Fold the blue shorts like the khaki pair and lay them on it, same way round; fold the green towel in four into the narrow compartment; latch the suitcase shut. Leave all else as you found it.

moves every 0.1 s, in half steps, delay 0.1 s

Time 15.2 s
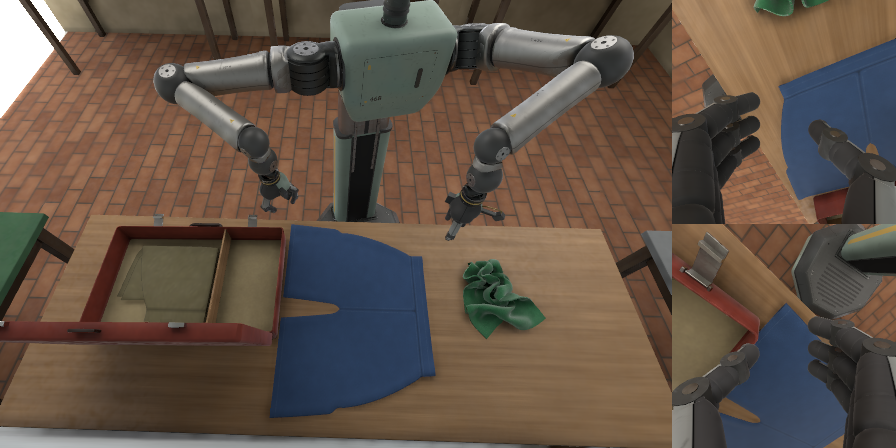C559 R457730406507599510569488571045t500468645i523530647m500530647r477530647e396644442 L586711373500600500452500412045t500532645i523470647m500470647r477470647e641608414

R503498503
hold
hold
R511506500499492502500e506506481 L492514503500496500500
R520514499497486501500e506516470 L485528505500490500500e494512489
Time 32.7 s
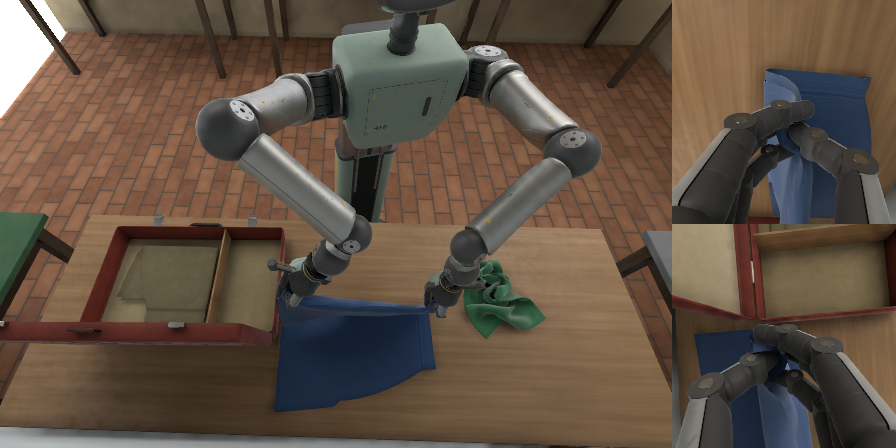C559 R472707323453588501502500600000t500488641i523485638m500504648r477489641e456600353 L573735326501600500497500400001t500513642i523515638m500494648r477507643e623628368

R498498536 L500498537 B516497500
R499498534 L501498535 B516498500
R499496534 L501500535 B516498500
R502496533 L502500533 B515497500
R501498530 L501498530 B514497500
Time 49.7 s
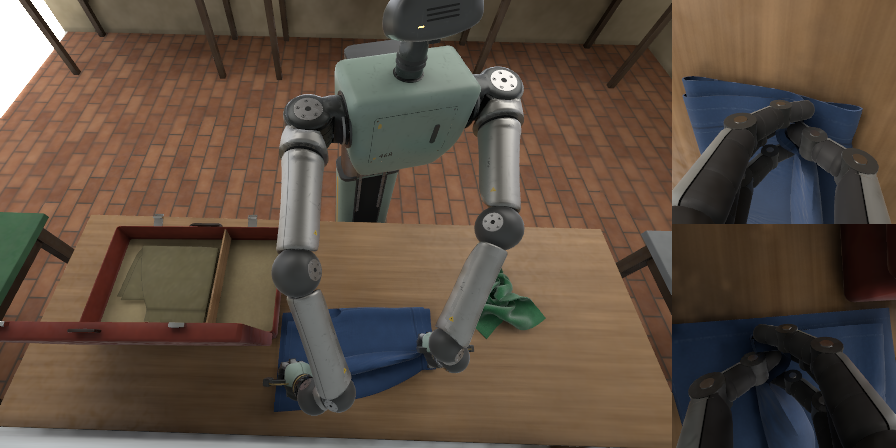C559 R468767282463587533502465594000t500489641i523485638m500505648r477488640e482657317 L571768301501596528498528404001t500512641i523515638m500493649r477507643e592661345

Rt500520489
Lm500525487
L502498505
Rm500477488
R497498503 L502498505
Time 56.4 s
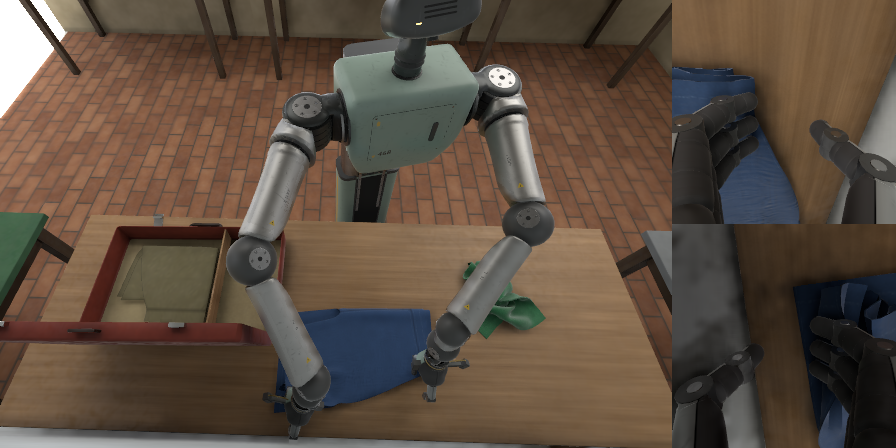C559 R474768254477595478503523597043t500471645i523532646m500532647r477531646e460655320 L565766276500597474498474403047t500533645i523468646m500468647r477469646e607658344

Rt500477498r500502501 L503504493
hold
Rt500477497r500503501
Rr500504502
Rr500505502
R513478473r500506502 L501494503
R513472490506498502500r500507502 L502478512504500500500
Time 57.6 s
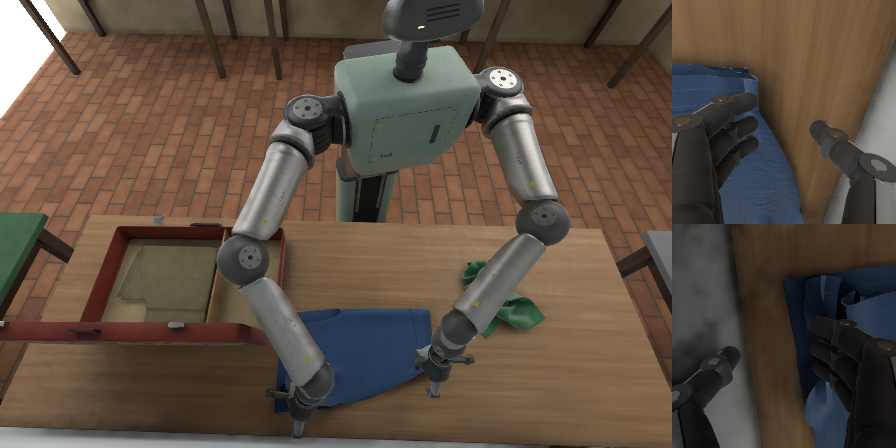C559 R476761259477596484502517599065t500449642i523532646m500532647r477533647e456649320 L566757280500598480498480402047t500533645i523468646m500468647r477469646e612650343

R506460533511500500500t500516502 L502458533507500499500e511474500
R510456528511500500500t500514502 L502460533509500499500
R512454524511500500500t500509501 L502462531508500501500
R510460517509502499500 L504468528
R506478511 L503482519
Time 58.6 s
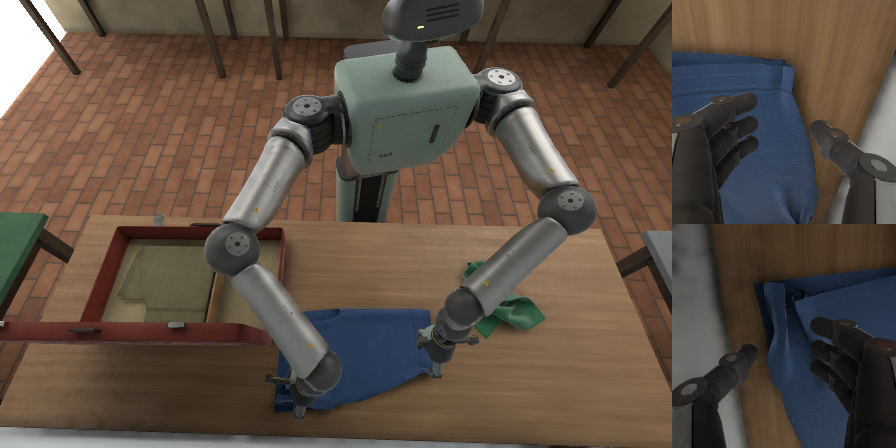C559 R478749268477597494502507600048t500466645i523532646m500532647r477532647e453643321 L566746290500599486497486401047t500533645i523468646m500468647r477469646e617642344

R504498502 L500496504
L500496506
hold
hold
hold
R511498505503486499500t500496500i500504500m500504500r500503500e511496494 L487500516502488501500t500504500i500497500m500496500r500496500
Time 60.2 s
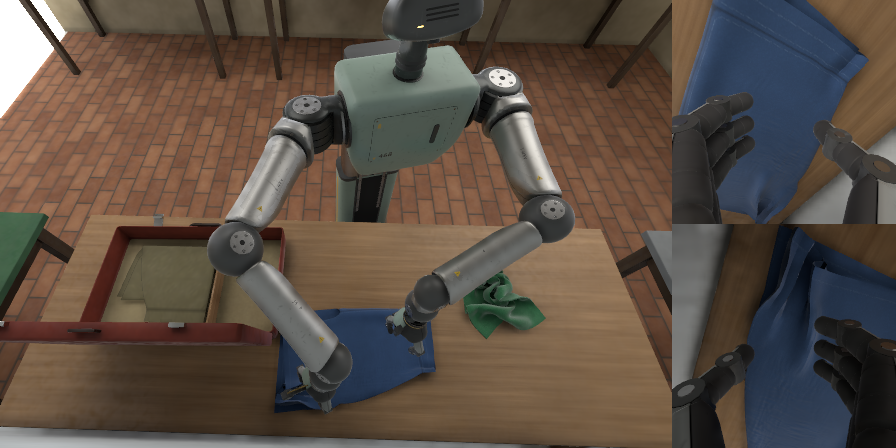C559 R491750270487599494450499586055t500463645i523535646m500536646r477535646e456640320 L549748305500600491550492414055t500537645i523464646m500465646r477465646e609650343

R526500506503470497500 L467504528503470503500e470506499
R526502506503470497500 L465506527503468503500e468498498
R524504505503468497500 L466506525502468501500e468502500
R524504505503468497500 L466508525504470502500e463516500
R525502502502468496500 L464506524504470502500e464520503
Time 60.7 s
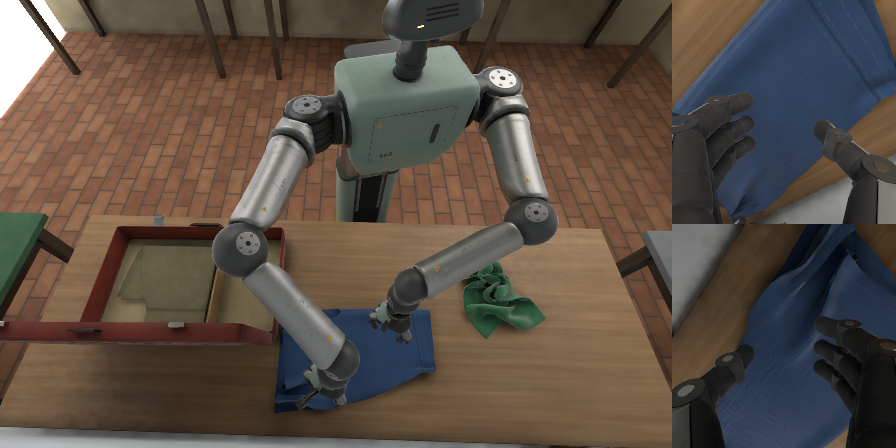C559 R497751271491599494428498570055t500463645i523536646m500536646r477535646e458639319 L540750311500600493572495431055t500537645i523464646m500465646r477465646e602651343

R524506503503468497500 L462508524501468503500e464516503
R524506503503468499500 L463510522501468503500e462508502
R524504503501468498500 L464508520504468502500e460500503
R524506503501468498500 L462508519504468502500e459504505
R524508503503470499500 L462508519502468501500e460516508
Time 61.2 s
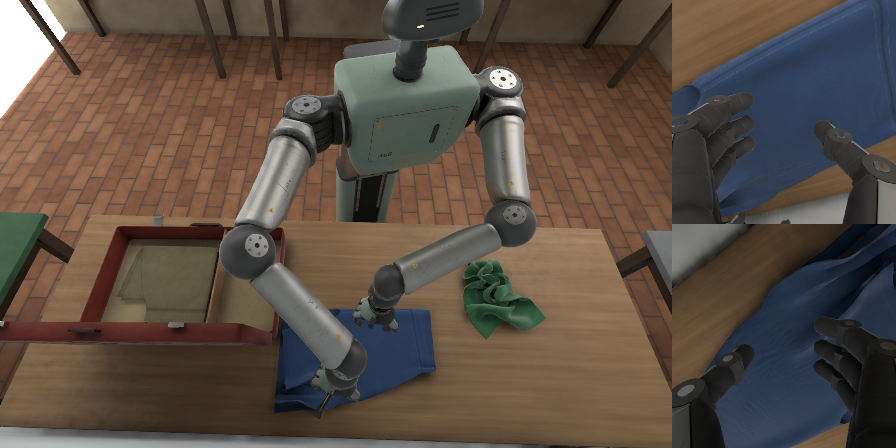C559 R503753271495600494411498545055t500463645i523536646m500536646r477535646e462639318 L530752316500600497589498455055t500537645i523464646m500465646r477465646e593654343

R525508502503468499500 L462510519502468501500e459522509
R525508502501468498500e513518495 L464510520502470501500
R523508501501468498500 L462510519502470501500
R523508503501470498500 L460510518502468501500
R523506503501470498500 L463510517502470501500
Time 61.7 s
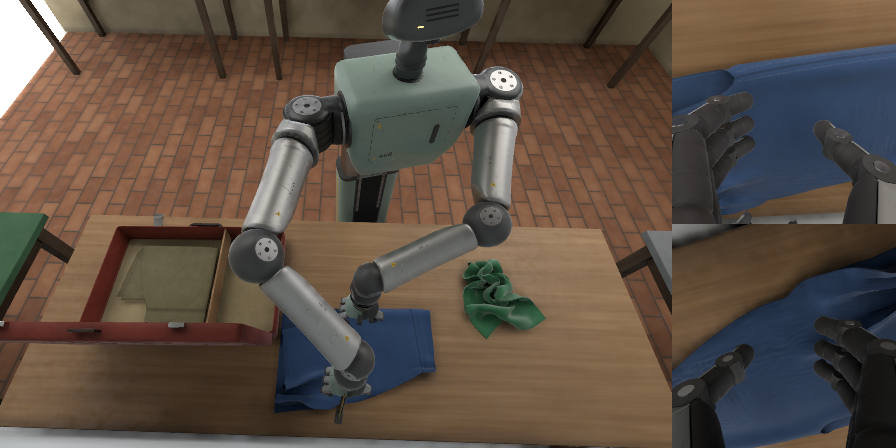C559 R510756271498600495401499513055t500463645i523536646m500536646r477535646e467641317 L518756321500600499599499486055t500537645i523464646m500465646r477465646e580660346

R514504503501482498500 L479504513502482501500
L495500507
R503498503500500500500
L504498502500500500500
hold
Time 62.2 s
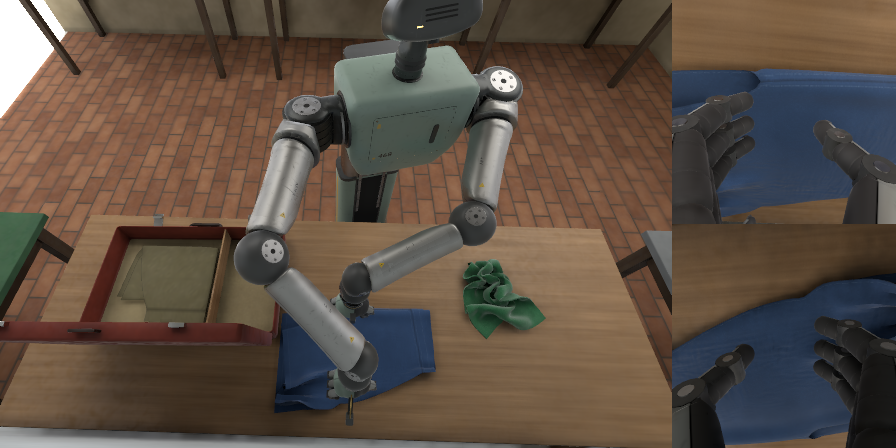C559 R513757271500600495400500502055t500463645i523536646m500536646r477535646e468641317 L513757323500600500600500497055t500537645i523464646m500465646r477465646e578661347

hold
R504498502 L503498503 B500499500
R508498501 L507498503 B499497500
R514498503 L514498502 B499494500
R516496504 L519498501 B498492500
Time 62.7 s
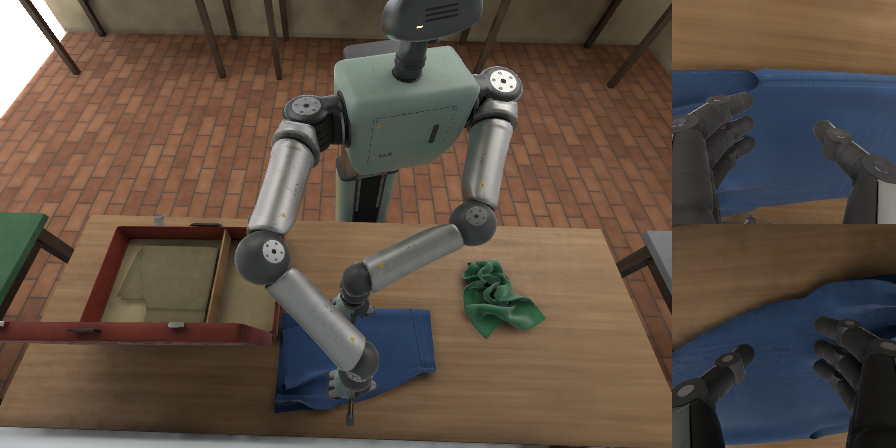C559 R513757271500600495400500502055t500463645i523536646m500536646r477535646e468642317 L514757323500600500600500497055t500537645i523464646m500465646r477465646e578661347

R519496501 L521498502 B498490500
R523498501 L524498503 B497489500
R529498503 L529498503 B497487500
R531498504 L529498503 B497486500
R532498502 L532498502 B497485500
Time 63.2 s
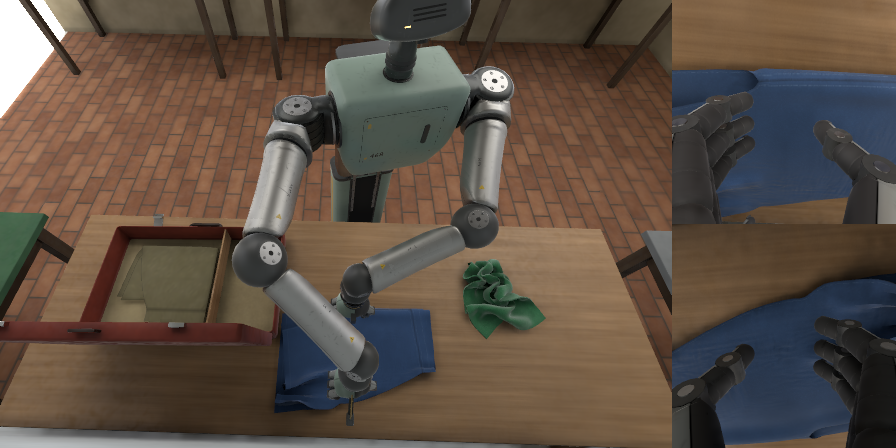C559 R513757271500600495400500502055t500463645i523536646m500536646r477535646e466642316 L514757323500600500600500497055t500537645i523464646m500465646r477465646e578661345

R532498502 L532498500 B497485500
R532498502 L533498503 B496485500
R533498503 L533498503 B496485500
R531498504 L531498504 B497486500
R529496503 L529498503 B497487500
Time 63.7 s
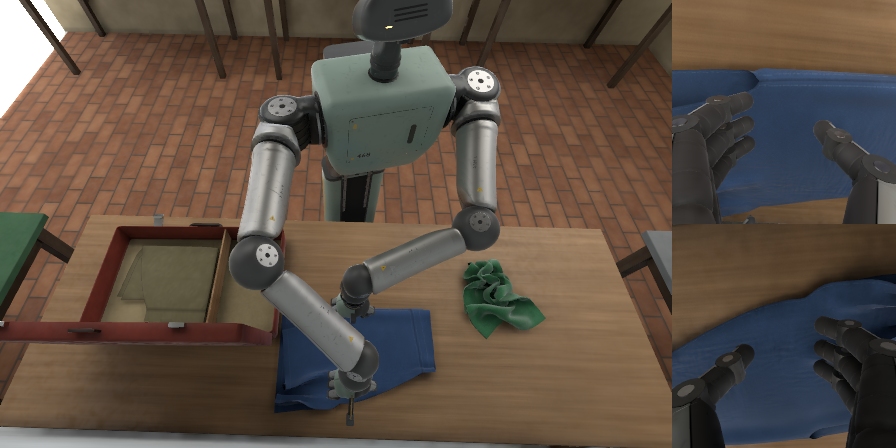C559 R513757271500600495400500502055t500463645i523536646m500536646r477535646e465644315 L514757322500600500600500498055t500537645i523464646m500465646r477465646e579661344

R525498502 L527500502 B497488500
R524498503 L523500501 B498489500
R518498503 L519498501 B498491500
R514498502 L514498502 B498493500
R512498503 L512498503 B499495500
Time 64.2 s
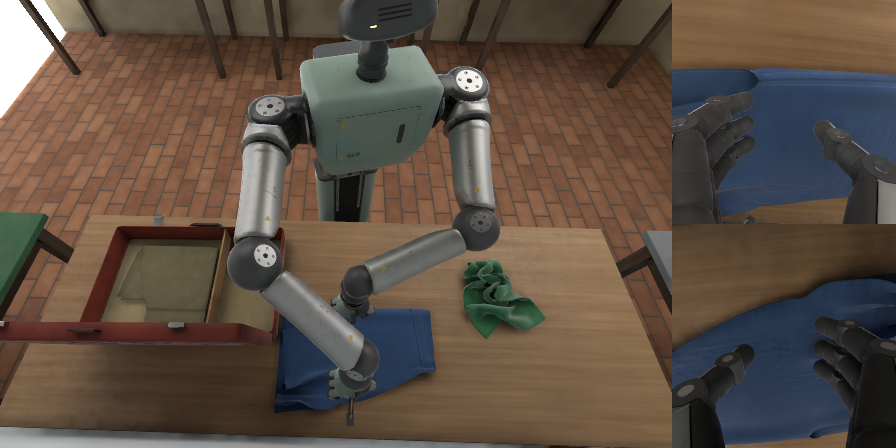C559 R513757271500600495400500502055t500463645i523536646m500536646r477535646e464644315 L514757322500600501600500497055t500537645i523464646m500465646r477465646e579662344

hold
L503498503
hold
hold
hold
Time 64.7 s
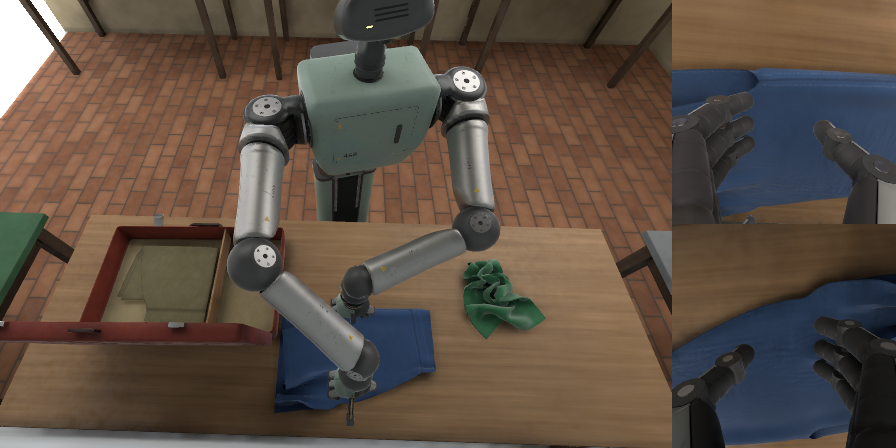C559 R513757271500600495400500502055t500463645i523536646m500536646r477535646e464645315 L514757322500600501600500497055t500537645i523464646m500465646r477465646e579662344

R498502504 L501502503
R498520504 L499520502e489502500
R497540503502500501500 L497540501e484504502
R494550504 L498550499e483512504
R495546502503502499500 L498548499497500501500
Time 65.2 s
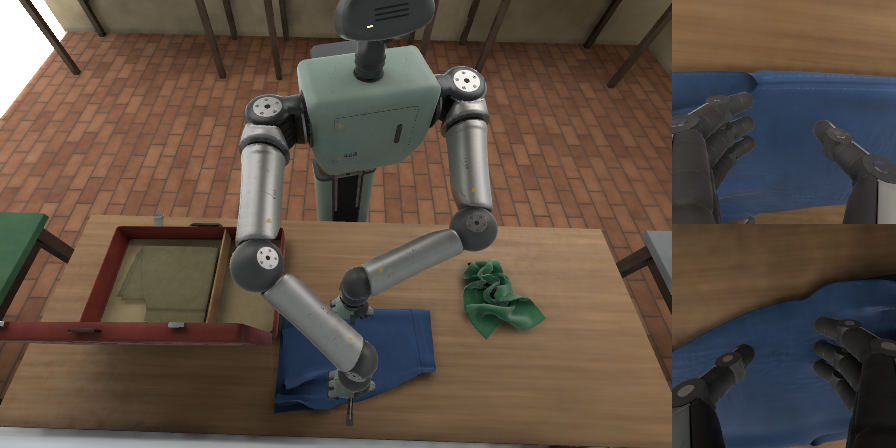C559 R512763271499600496400500502055t500463645i523536646m500536646r477535646e466650315 L513763322500600501600500497055t500537645i523464646m500465646r477465646e576663344

R497532503 L499532502
R500514504 L501516503
R503506503 L501508503500500500500
R501506503 L501506503
R501508503 L501506503
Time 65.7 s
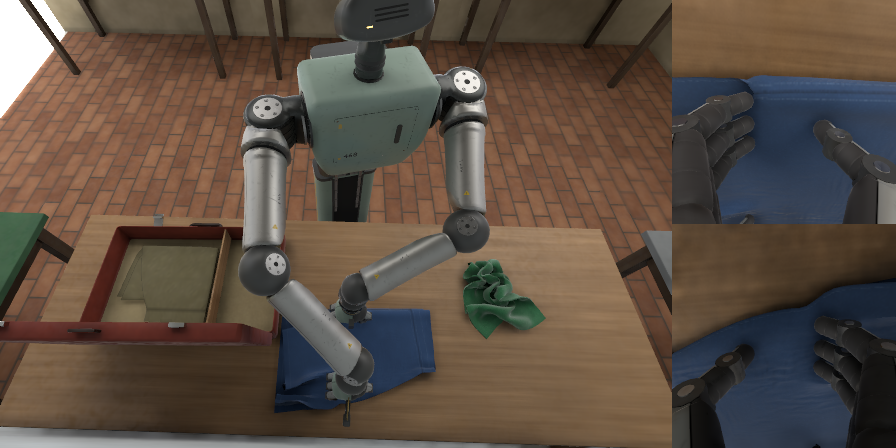C559 R512770271500600497400500503055t500463645i523536646m500536646r477536646e467654316 L513770322500600500600500497055t500537645i523464646m500465646r477465646e574666345

R501508503 L501506503
L503504503
hold
hold
Lr500499500
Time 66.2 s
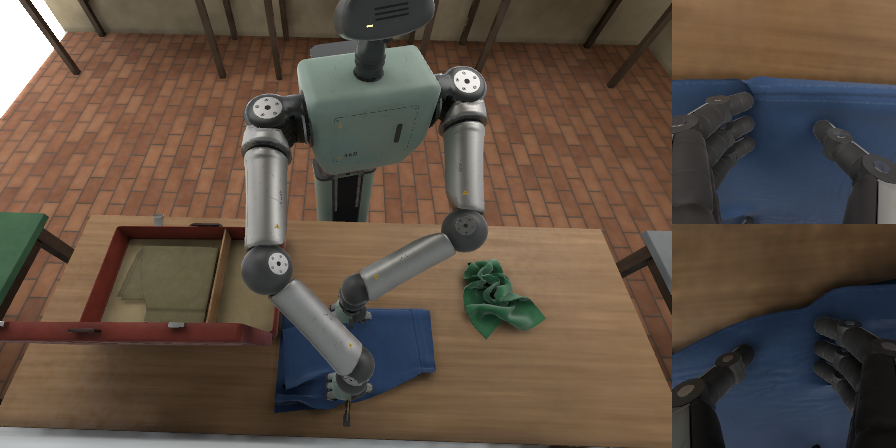C559 R512770271500600497400500503055t500463645i523536646m500536646r477536646e468654316 L513771322500600500600500497055t500537645i523464646m500465646r477465646e574667346

Rt500501500i500499500m500499500r500499500 Lt500498500i500502500m500502500r500501500
R501504503499500502500t500505499i500498500m500498500r500498500 L502502501499500502500t500496499r500502500
R501504503498500504500t500517497i500492499m500492499r500492499 L502502501500500504500t500485497i500508499m500508499r500508499
Rt500529492i500485498m500485498r500485498 Lt500473492i500514498m500514498r500514498
Rt500534487i500481496m500480496r500480496 Lt500466487i500519496m500519496r500519496
R498502504t500526490i500483497m500483497r500482497 Lt500474491i500516497m500517497r500516497
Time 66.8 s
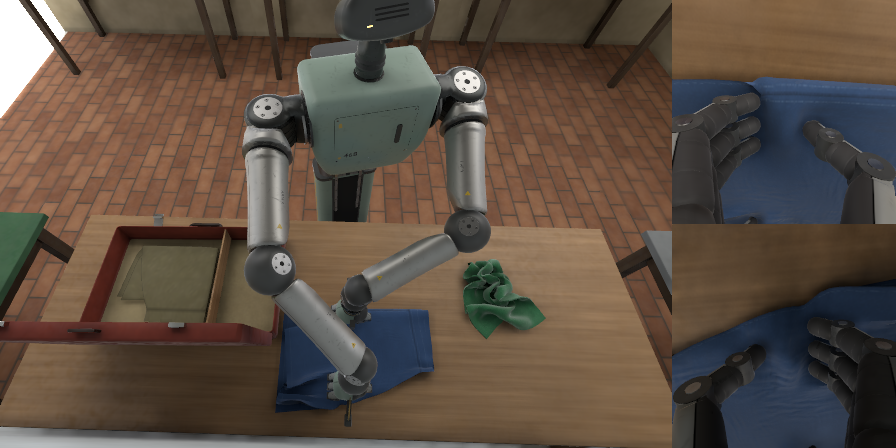C559 R512771271498600497400498503022t500485640i523523645m500524645r477525644e469654316 L513771322498600500600502497022t500516640i523476645m500476645r477476644e576667346

Rt500514495 Lt500486495m500511498
Rt500499502i500498500m500498500r500498500 Lt500501502i500502500m500502500r500502500
Rt500485508i500508503m500506503r500507503 Lt500515508i500494503m500492503r500493503
Rt500476509i500513503m500511503r500512503 Lt500524509i500489503m500488503r500488504
Rt500476508i500511503m500511503r500512503 Lt500523508m500489503r500488504
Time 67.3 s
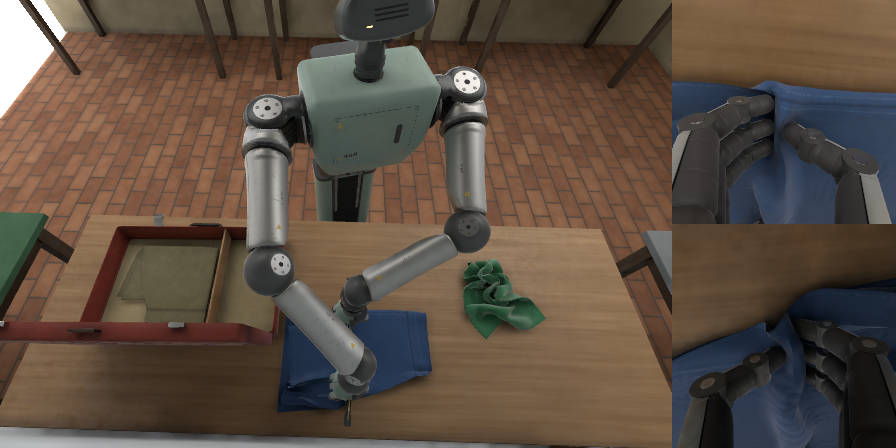C559 R512771271498600496400498503016t500486641i523520645m500520645r477520645e469654316 L513771322498600500600502497017t500514641i523479645m500480645r477480645e576667346

Rt500479505i500509502m500511502r500511503 Lt500515504m500491502r500491502
Rt500484502i500506501m500508501r500509502 Lt500510502m500493501r500493501
Rt500487502i500505501m500507501r500507502 Lt500507501m500494501r500494501
Rt500498501i500500501m500501501r500501501 Lt500501501i500501501m500500501r500499501
Rt500506499i500497500m500497500r500498500 Lt500497500i500501500m500502500r500501500
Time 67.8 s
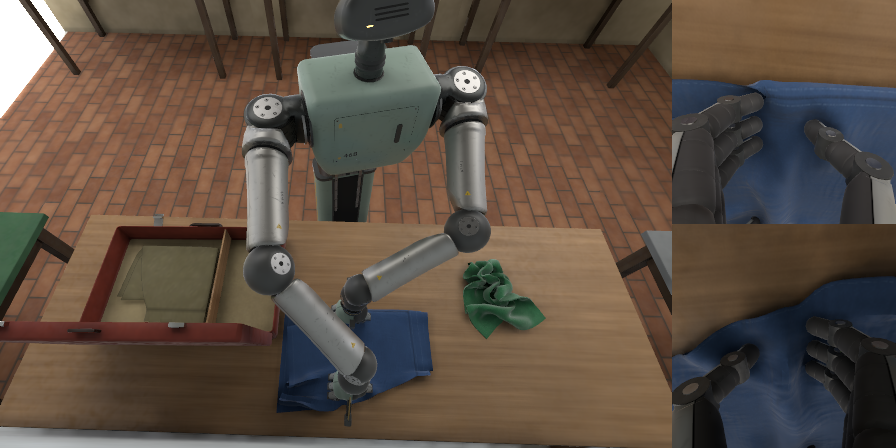C559 R512770271498600496400498503045t500467645i523529647m500529647r477528646e469654316 L513771322498600500600502497039t500529645i523473646m500472647r477473647e576667346

Rt500520495i500490498m500490498r500491498 Lt500487497i500505499m500507499r500507499
Rt500531488i500484495m500484496r500485496 Lt500479493i500510497m500512497r500511497
Rt500533485i500482494m500481494r500482494 Lt500475490i500513496m500514496r500514496
Rt500524489i500485496m500484496r500485496 Lt500478490i500513496m500514496r500514496
Rt500511496r500490498 Lt500488495i500509498m500509498r500509498
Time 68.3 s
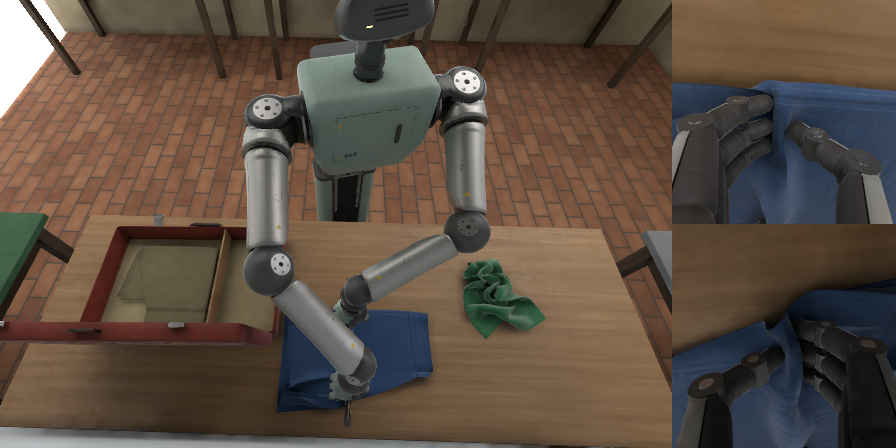C559 R511771271498600497400498503001t500496636i523511642m500514643r477512642e469655316 L513771322498600500600502497003t500506637i523484643m500485644r477486643e576667346

Rt500504501i500496500m500493499r500495500 Lt500496500i500506500m500505500r500505500
Rt500499503i500499502m500495500r500498501 Lt500502504i500502502m500502501r500500502
Rt500498503i500501502m500496500r500499501 Lt500503504
Rt500497503 L501500503t500503503i500501501
Rt500500501i500499500m500495499r500498500 Lt500501502i500502500m500503500r500501501
Rt500506498i500495499m500492498r500494499 Lt500498500i500503499m500504500r500503500
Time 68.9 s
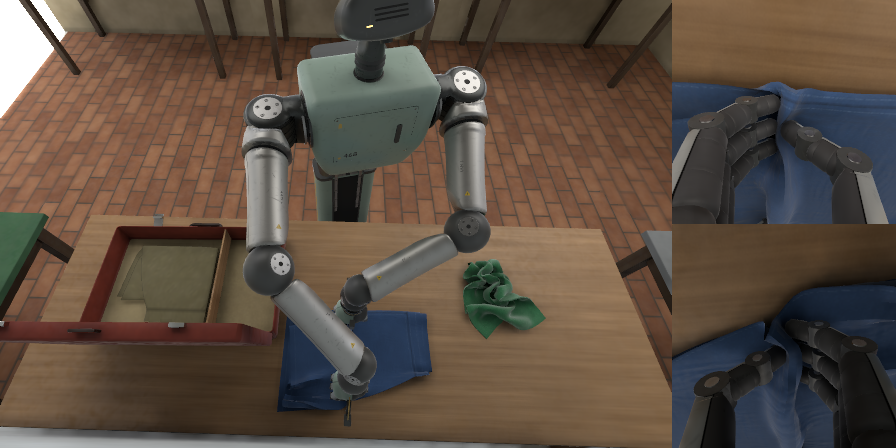C559 R512770271498600496400498503002t500494640i523509644m500514645r477510644e469654316 L513771322498600500600502497001t500506641i523488645m500488645r477490645e576667346

Rt500510496i500493498m500490497r500492498 Lt500494498i500505499m500506499r500504499
Rt500518490i500489495m500484494r500487495 Lt500485492i500510496m500511496r500510496
Rt500519489i500488495m500483494r500487495 Lt500481489i500513495m500514495r500512495
Rt500519488m500482493 Lt500479487i500513495m500516494r500512495
Rt500519488r500488495 Lt500479486i500512495m500517493r500511495
Rt500520488m500481493r500487495 Lt500478486m500518493
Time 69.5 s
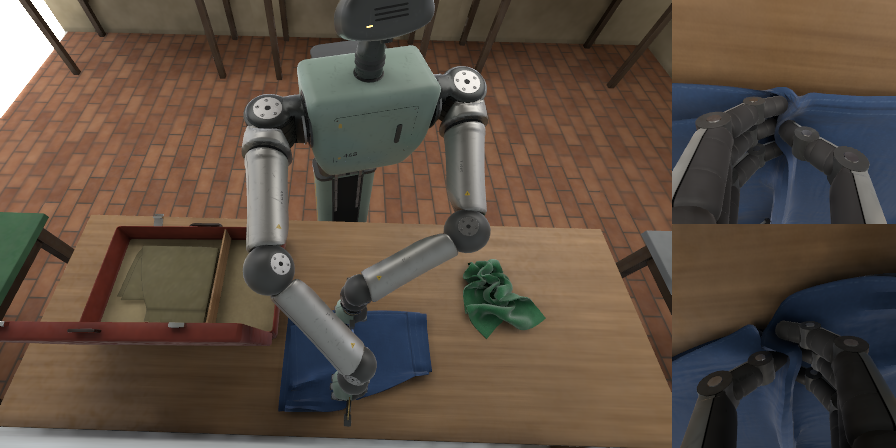C559 R511770271498600496400498503001t500495640i523502642m500514646r477507644e469654316 L513771322498600500600502497000t500504641i523495643m500487646r477496643e576667346

Lr500509496
hold
Ri500493498r500487494 Li500509496m500519492
Rm500480492
Rt500521487i500493497
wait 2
R501490503m500479492r500486494 L503488503
R502476505 L502474505
R500466504 L502466505t500479486m500520492r500508496
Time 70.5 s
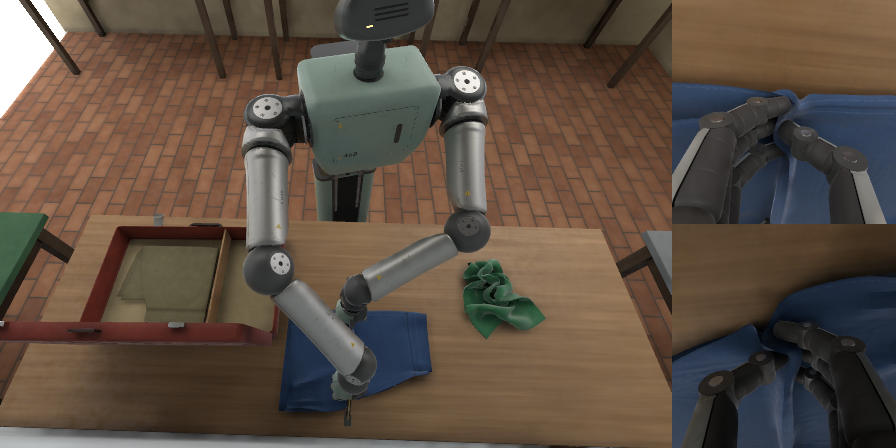C559 R512769271498600496400498503001t500496640i523500642m500515647r477506645e468653316 L513769322498600500600502497000t500503640i523497643m500486646r477498642e577666345

R500464504i500494497 L500464506
R502464505499500497500t500521486m500478491 L500466506499500497500r500508497
R500464504 L501466507t500480487i500507497
R501464503 L500466504m500522491
R501466503 L502466505i500507497r500508496
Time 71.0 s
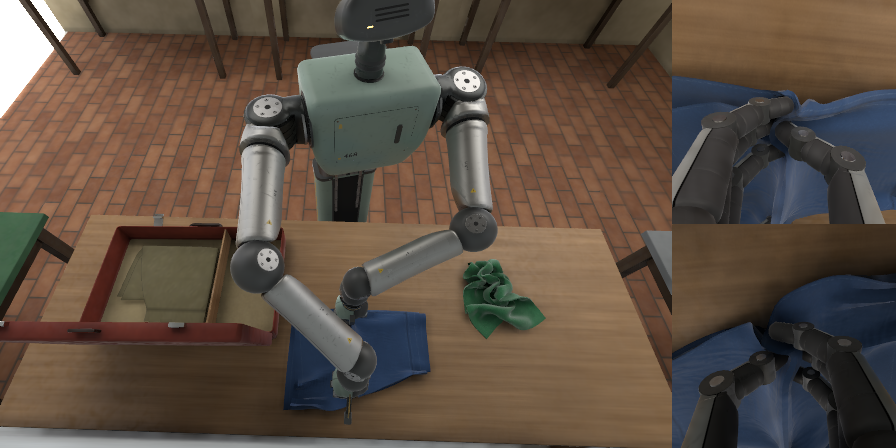C559 R511760272499600496400499503001t500496640i523497640m500515647r477505645e464646315 L513760323499600499600501497000t500501640i523499642m500485647r477499643e578661344

R501466503501500498500i500497499 L502466505501500498500t500481487e494468493
R500468504 L500468504i500506497e492456493
R501478503 L500480506t500481487m500523490e493472495
R501490503t500522486
Li500504498r500509496
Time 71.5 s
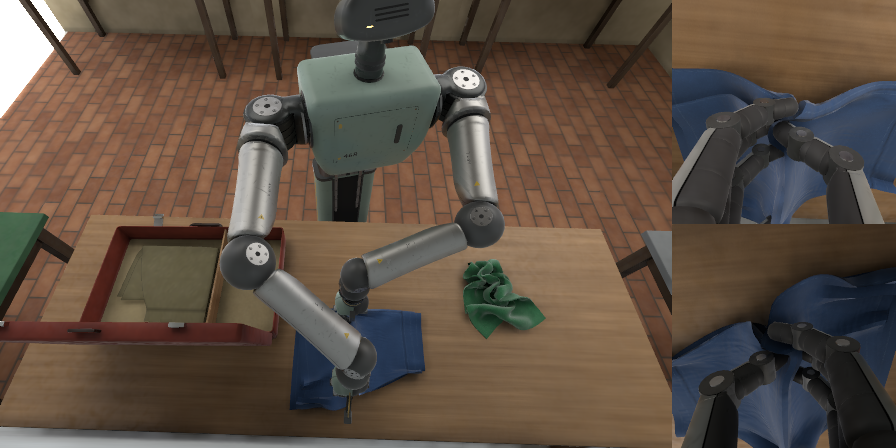C559 R512753273500600496400500503001t500496640i523496641m500515647r477505645e461642315 L513754323500600500600500497000t500499639i523503641m500485647r477499643e578654343

Lm500524490
Rm500477491r500487494
L501498503i500503498r500509495
Lt500482488
Rr500486493
Li500503499
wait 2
Lm500525489
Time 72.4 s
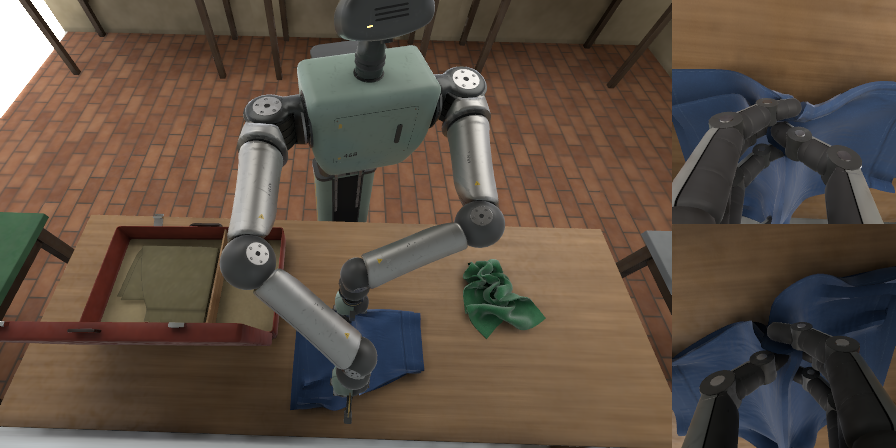C559 R512753273500600497400500503001t500496641i523496640m500515647r477505645e461642315 L513754323500600500600500497000t500498639i523505640m500484648r477500643e578654343

Lt500482487
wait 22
R501480507 L503480510
R502460512 L503462514e504468495
R503450514 L502452516e502448494
R502452516 L502452516e502444496
R503452514 L502454516e502446496
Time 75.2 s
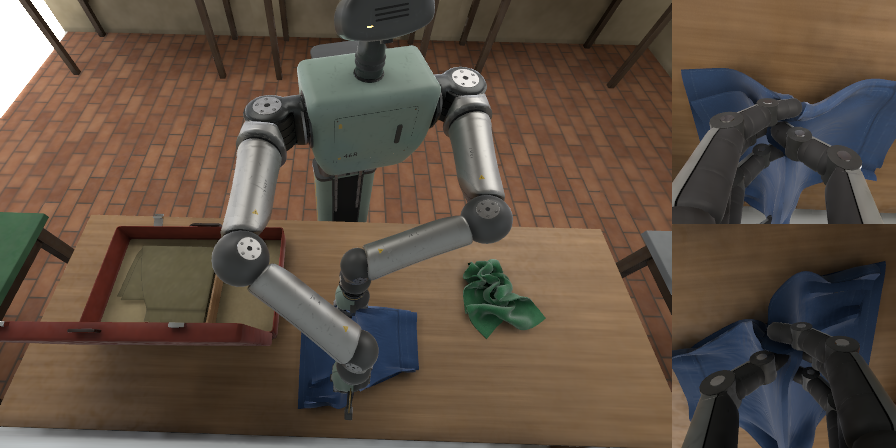C559 R512746275500600496400500503001t500496641i523496640m500515647r477505645e459638315 L513746325500600499600500497000t500498639i523505640m500484648r477500643e578648342

R504452512 L503454514e500442500
R504452512 L505454515r500509495e504444502
R503452514 L502454516m500526489e506460502
R503452514 L504454517e507470503
R503452514 L502452516e509470504
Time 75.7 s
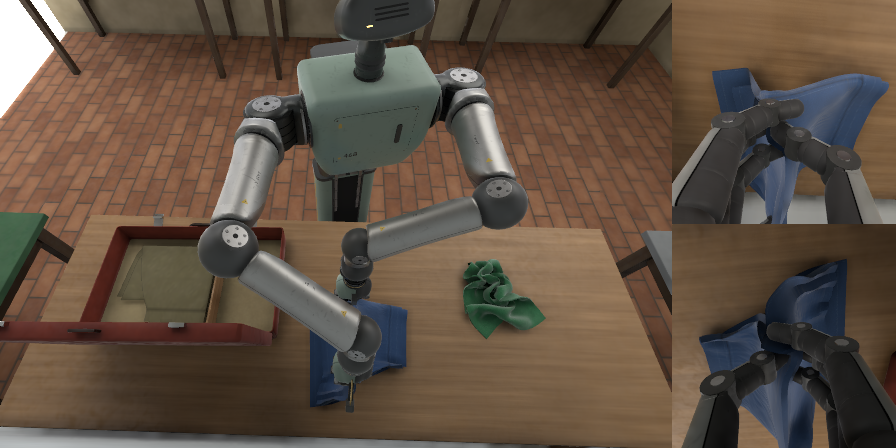C559 R512733278500600496400500503001t500496641i523495640m500515647r477505645e455629316 L514733329500600499600500497000t500497639i523507639m500484648r477500643e580632342

R503454514i500498499m500476490 L502454516r500510495e504460506
R504456512 L502458516e503452508
R503470510 L502472512e498470506
Le499490502
hold
